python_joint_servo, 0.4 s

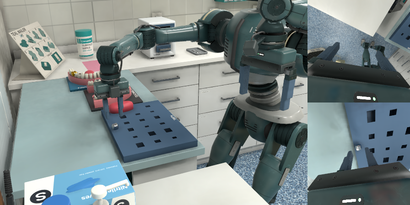R joints 89 19 -89 60 -91 90 139, 589 -126 83, 0 0 -100, -99 13 0, 38. L joints 122 67 -98 108 -71 107 -138, 391 329 251, 0 0 -100, 0 -100 0, 110. Torso joints 418. Base. Camera 953 765 530, -47 -79 -40, -85 52 -3
right.servo_j([1.557, 0.327, -1.553, 1.045, -1.585, 1.573, 2.421])
right.gripper.move(0.038)
left.servo_j([2.137, 1.174, -1.709, 1.879, -1.238, 1.868, -2.400])
left.gripper.move(0.110)
torso.move(0.418)
base.move(0.000, 0.000, 0.000)

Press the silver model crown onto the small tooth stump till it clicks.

right.servo_j([1.551, 0.323, -1.555, 1.038, -1.589, 1.566, 2.391])
right.gripper.move(0.035)
